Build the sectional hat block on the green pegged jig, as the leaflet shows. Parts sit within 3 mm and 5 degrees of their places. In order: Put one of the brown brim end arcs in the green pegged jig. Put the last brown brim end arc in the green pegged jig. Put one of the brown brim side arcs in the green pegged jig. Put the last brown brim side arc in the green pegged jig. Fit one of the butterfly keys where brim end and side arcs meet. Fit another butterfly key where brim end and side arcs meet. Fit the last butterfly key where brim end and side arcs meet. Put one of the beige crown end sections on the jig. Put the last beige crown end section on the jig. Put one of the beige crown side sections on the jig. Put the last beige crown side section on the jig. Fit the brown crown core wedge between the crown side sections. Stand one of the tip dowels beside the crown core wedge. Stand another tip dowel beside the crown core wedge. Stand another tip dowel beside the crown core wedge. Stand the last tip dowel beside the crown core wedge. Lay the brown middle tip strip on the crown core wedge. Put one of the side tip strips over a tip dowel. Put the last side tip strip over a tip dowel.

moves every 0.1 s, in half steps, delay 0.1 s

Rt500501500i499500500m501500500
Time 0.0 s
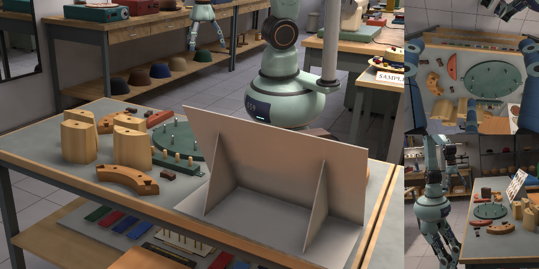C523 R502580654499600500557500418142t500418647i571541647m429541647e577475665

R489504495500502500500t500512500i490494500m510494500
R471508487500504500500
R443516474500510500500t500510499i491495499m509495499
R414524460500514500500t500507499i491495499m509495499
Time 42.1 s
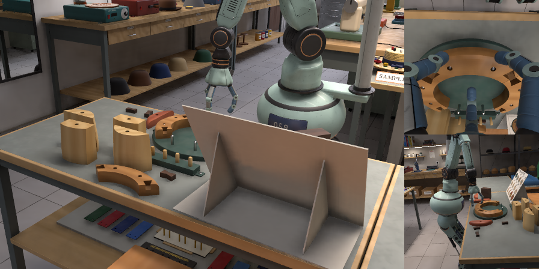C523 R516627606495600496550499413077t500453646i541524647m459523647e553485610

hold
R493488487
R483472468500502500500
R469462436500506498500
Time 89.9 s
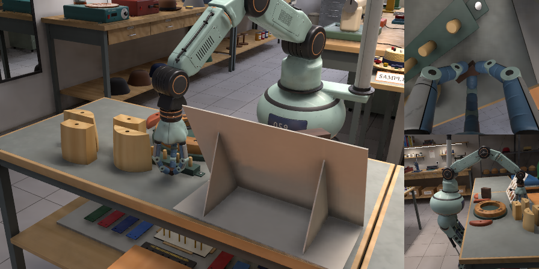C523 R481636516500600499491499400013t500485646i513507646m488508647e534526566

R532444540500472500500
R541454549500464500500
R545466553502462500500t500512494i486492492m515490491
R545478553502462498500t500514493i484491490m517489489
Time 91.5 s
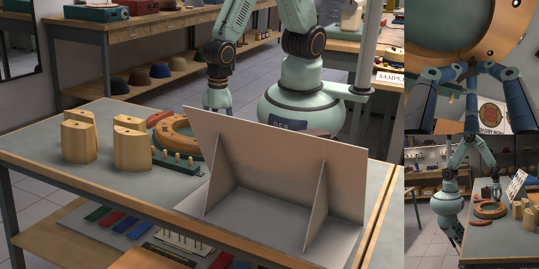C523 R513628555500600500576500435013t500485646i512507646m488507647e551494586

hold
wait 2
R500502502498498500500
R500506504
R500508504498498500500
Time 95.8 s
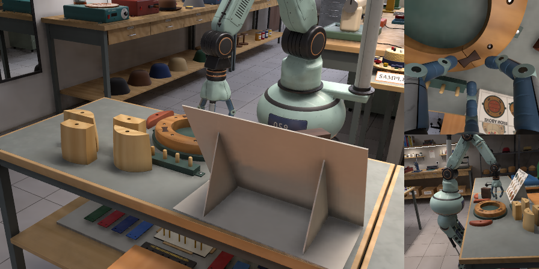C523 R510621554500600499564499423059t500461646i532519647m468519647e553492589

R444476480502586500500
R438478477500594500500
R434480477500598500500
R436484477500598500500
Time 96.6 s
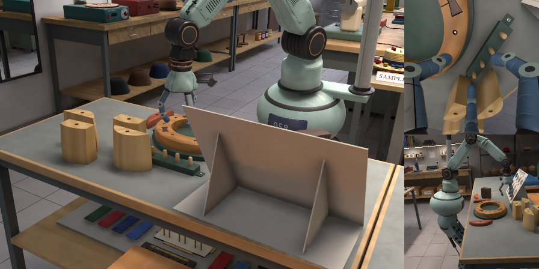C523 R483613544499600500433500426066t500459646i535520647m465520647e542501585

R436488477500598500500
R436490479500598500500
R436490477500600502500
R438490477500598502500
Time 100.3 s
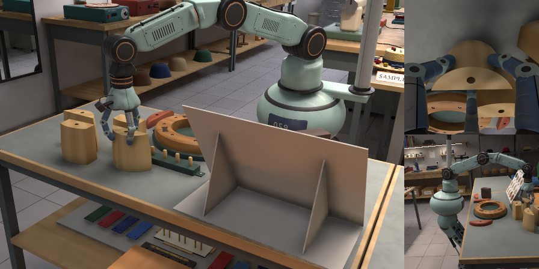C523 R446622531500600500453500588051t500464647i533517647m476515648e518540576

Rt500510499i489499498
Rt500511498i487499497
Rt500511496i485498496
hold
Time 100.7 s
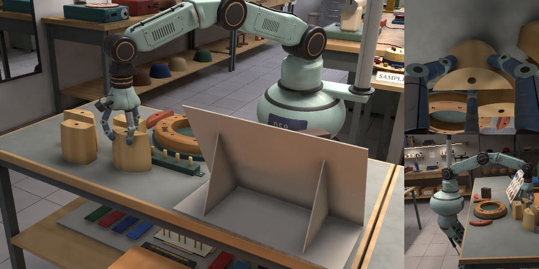C523 R446622531500600500452500588050t500467648i530519647m474517649e518540576

hold
R500490500
R500474500
R500448500
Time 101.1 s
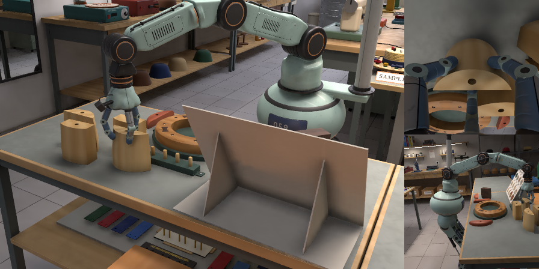C523 R446621531500600500452500588050t500468647i529519647m473517650e518540576

R500426500
R500410500
R500400500
R502396500
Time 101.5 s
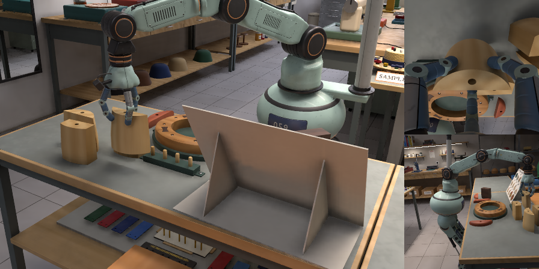C523 R446602531500600500453500588050t500468647i529519647m473517650e519533577

R502402500
R502424500
R502452502
R502476502
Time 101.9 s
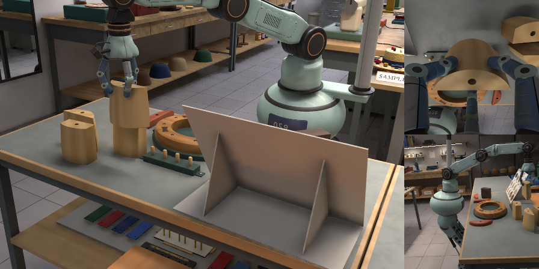C523 R446585531500600500453500588049t500468647i529519647m473517650e519534577

hold
hold
hold
B500500501
R500498500 B499496509
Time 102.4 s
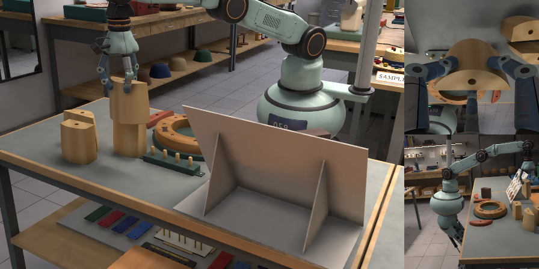C523 R446584531500600500453500588049t500468647i529519647m473517650e519535577

B497489524
B496482540
B495476554
B495471563
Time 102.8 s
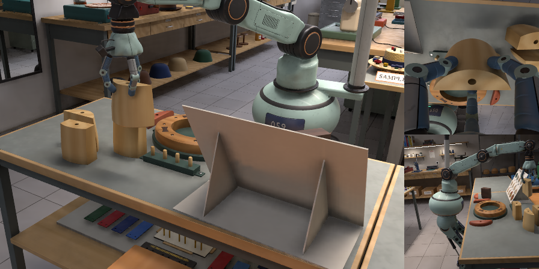C523 R452584521500600500443500582049t500468647i529519647m473517650e519535575

B494470567
B494470566
B495473561
B496477551
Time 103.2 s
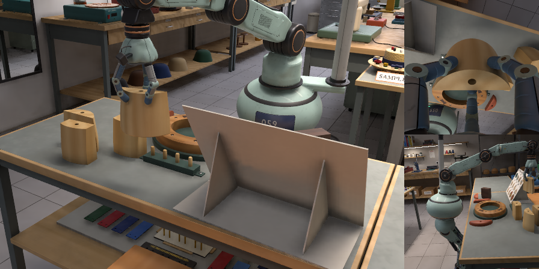C523 R464584504500600500428500569049t500468647i529519647m473517650e519535570

B497484536
B498492520
hold
hold
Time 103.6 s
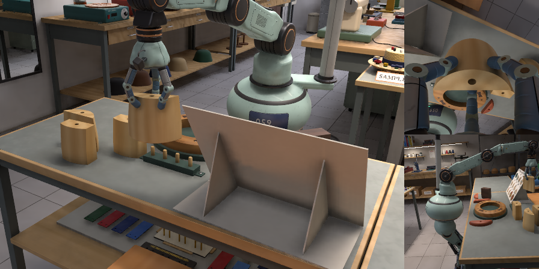C523 R469585498500600500423500564049t500468647i529519647m473517650e519535568

hold
hold
hold
hold
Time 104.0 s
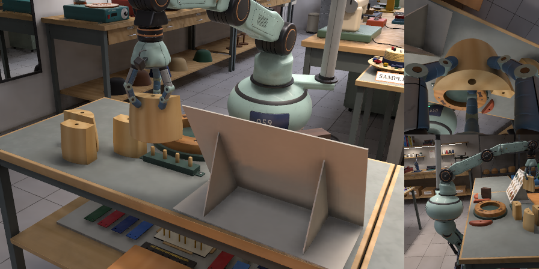C523 R470584499500600500423500564049t500468647i529519647m473517650e520535568

hold
R503498506500496500500
R510500517500492500500
R519500532500486500500
R527500545500480500500
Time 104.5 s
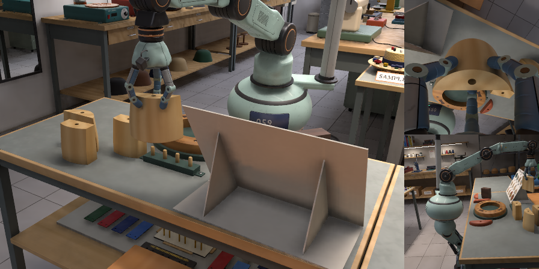C523 R471585501500600500421500561049t500468647i529519647m473517650e523524572

R536502558500472500500
R543504569500468500500
R546506575500466500500
R546508575500466498500
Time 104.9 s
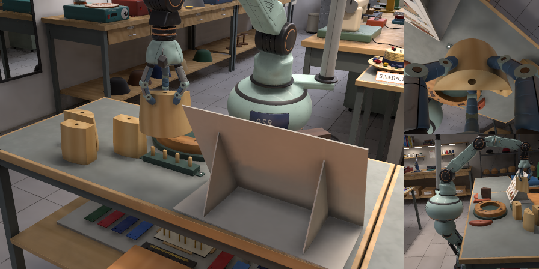C523 R480586514500600500409500542049t500468647i529519647m473517650e532504584

R546508575502466498500
R546510575502466500500
R546510575502464500500
R546512575502464498500
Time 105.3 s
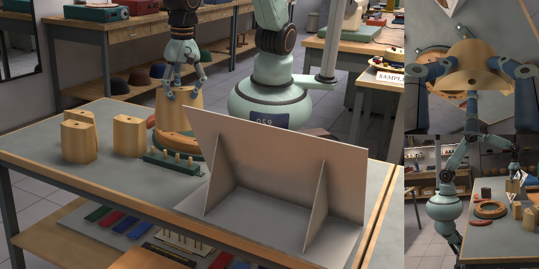C523 R490589531499600500401499517049t500468646i529519647m473517650e541492595

R546512575502466498500
R546514575502466498500
R544516575500466500500
R544520575500466500500
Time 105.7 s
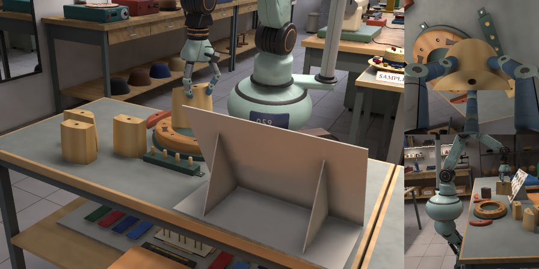C523 R500592548500600500401500490049t500468646i529519647m473517650e549484606

R546522575502466498500
R546526573502466498500
R545536571502466500500
R539542565502470500500
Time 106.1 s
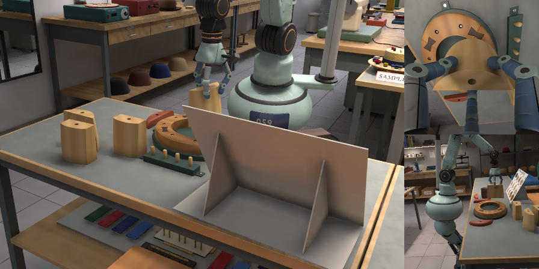C523 R510598564500600500407500464049t500468646i528519647m473517650e555480614

R527542545502480500500
R514536524500490498500
R505520509500494498500
hold
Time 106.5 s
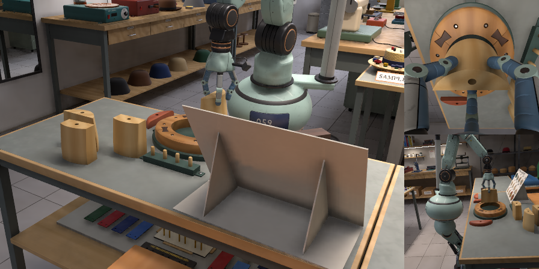C523 R516607573500600500412500452049t500468646i528519647m473517650e555480614

hold
R502500500502500504500
R504504498501500506500
R504518498501498506500
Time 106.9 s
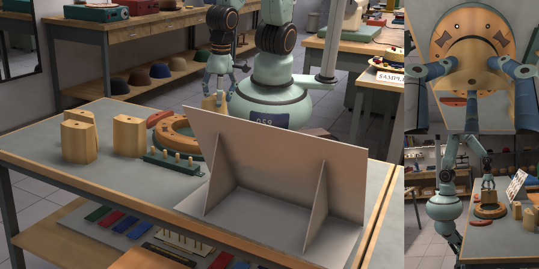C523 R516607573498600501413499451049t500468646i528519647m473517650e555480614

R504532498
R504536498500500502500
R504532496
R504524498
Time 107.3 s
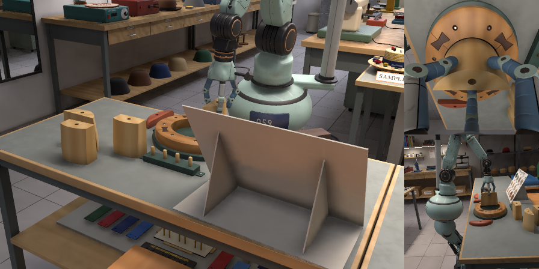C523 R517614572496600501413497451049t500468646i528519647m473517650e552482609

R504518498
R502512498
R500508500
hold
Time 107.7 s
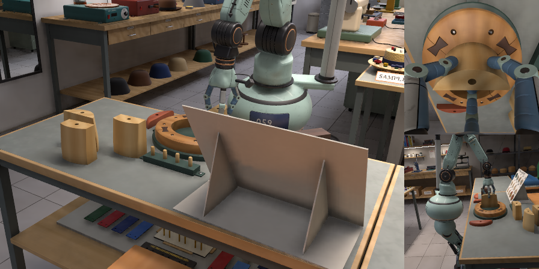C523 R517618572496600501413497451049t500468646i528519647m473517650e551483607

R500502500
Rt500496501i502496500
Rt500495501i503494500
Rt500496500i501497499m511493496
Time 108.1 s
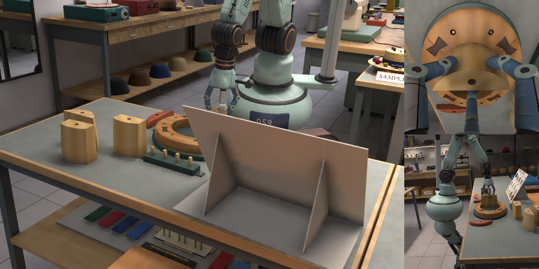C523 R517618572496600501413497451051t500464647i532516647m475515649e551483607

Rt500503499i497501500m502499500
Ri498503500m496503501
Rt500502499i500504500m495504500
Rt500498500i502505500m494503500
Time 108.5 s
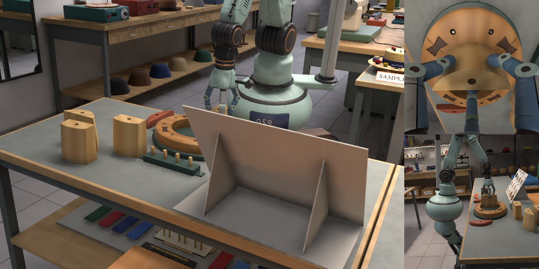C523 R517618572496600501413497451053t500465647i531517647m472517650e551483607

Rt500488500i510508500m485508498
Rt500490500i507504500m489505498
Rt500495500i503501500m494503498
Rt500501500m500500498
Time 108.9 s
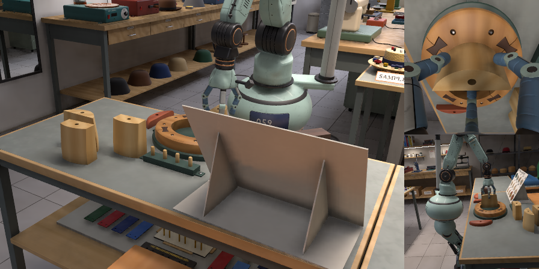C523 R517618572496600501413497451073t500456647i538523647m461523647e551483607

Rm502499499
Ri500499500
hold
R500496500
R500480500
R496464500
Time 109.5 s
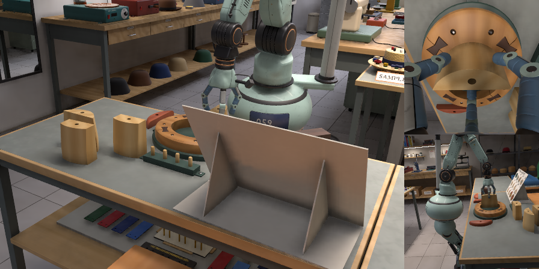C523 R517616572496600501413497451071t500457647i538522647m462522647e552483608

R468452501500504500500
R434448501500510500500
R400462499500514498500
R377480499500516498500
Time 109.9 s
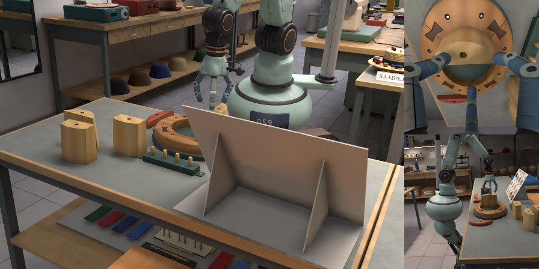C523 R504607572497600501410497456071t500457647i538522647m462522647e550482612

R371492500500518500500
R369496502500518500500
R369498502500518500500
R369500500500518500500
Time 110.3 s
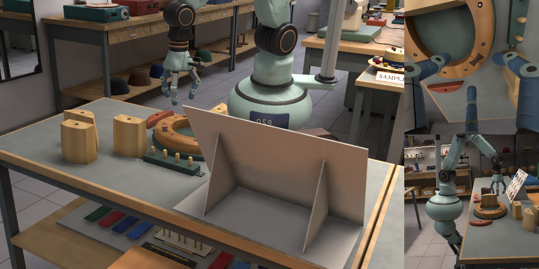C523 R476605572498600501405499469071t500457647i538522647m462522647e534489607

R371502498500518502500
R371504500500518502500
R371504500500518502500
R369506500498518500500
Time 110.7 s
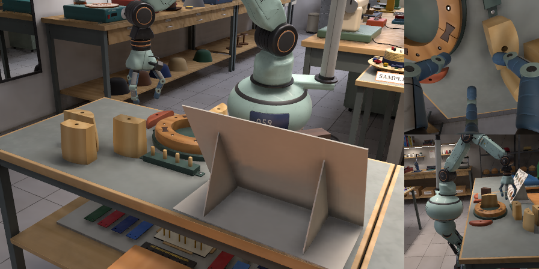C523 R448605572499600501402499482071t500457647i538522647m462522647e516501604

R371508500498516500500
R373512500500516502500
R377514499500516502500
R392516498498516502500
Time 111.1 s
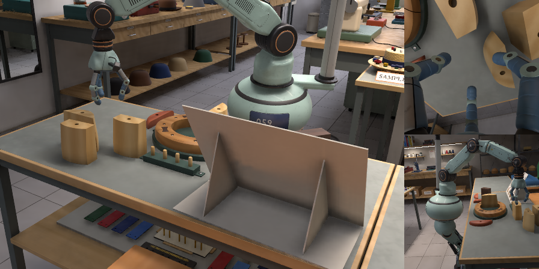C523 R420607572501600501400501495071t500457647i538522647m462522647e497522603

R422518500498512502500
R452518499500506502500
R476510499
R492504499500502502500
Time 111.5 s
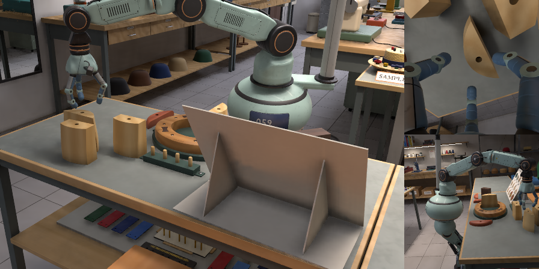C523 R408610572500600500400500500071t500457647i538522647m462522647e488539604

hold
hold
R498514496
R496528496
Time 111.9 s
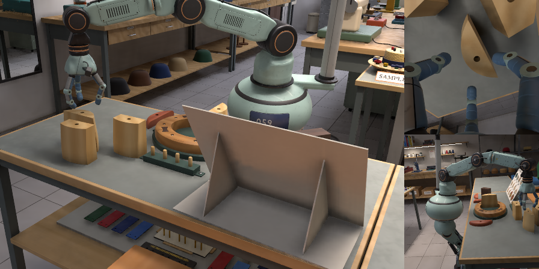C523 R407611572500600500400500501071t500457647i538522647m462522647e488540603

R496544496
R498550498
R500542500
R500526500
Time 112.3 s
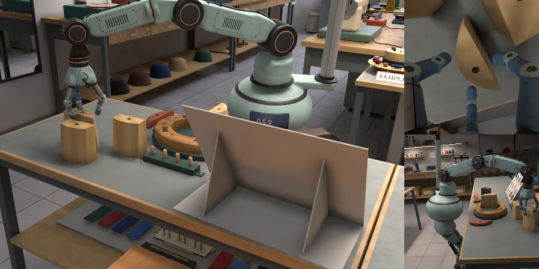C523 R407621572500600500400500501071t500457647i538522647m462522647e487544603

R500512500
hold
hold
hold
Rt500509500i486492500m508495500
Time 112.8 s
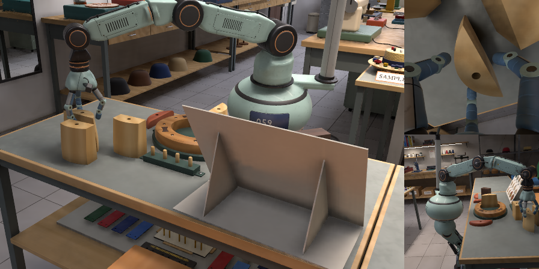C523 R407622572500600500400500501071t500457647i538522647m462522647e487544603

hold
Ri486492500
Rt500503500i492495499
Rt500503500i488493498m503498500
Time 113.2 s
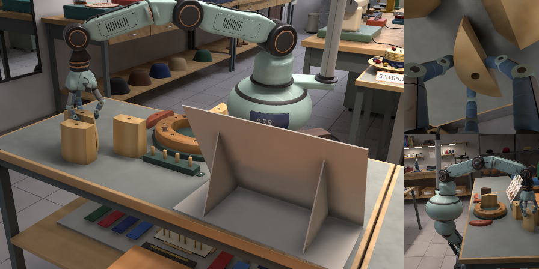C523 R407622572500600500400500501052t500465647i527516648m468518647e487544603

Rt500504500i487492497m505498499
Rt500505499m508497498
Rt500507498m510498497
Rt500508497m513498496
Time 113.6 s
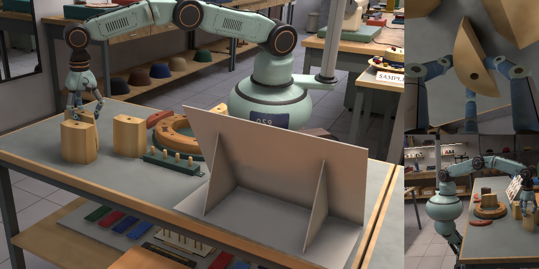C523 R407622572500600500400500501051t500465647i525515649m468517647e487544603

Rt500508497m514498496
hold
hold
R500490500
R502476502
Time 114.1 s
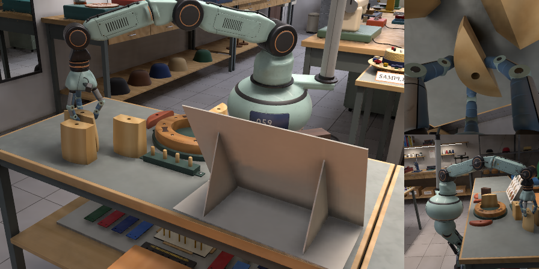C523 R407622572500600500400500501050t500466646i527515649m470518646e487544603

R513460511500492500500
R525452525500482500500
R540450537500472500500
R552458542500466500500
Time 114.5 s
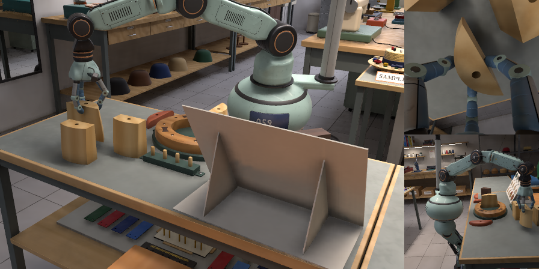C523 R412613577500600500401500489050t500467646i527515649m471518646e492529605

R558466542500464500500
R560472543500462498500
R560476539500462498500
R561480535502462498500
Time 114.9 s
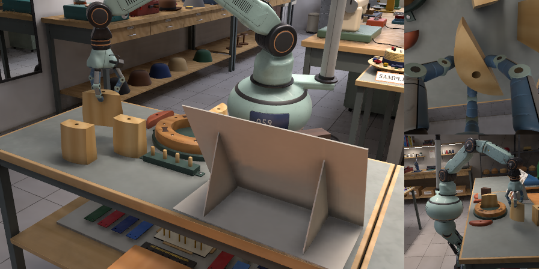C523 R425607586500600500408499461050t500467646i527515649m471518646e502511609

R563482531502462500500
R564484525500462500500
R566486523500462498500
R564488519500462498500
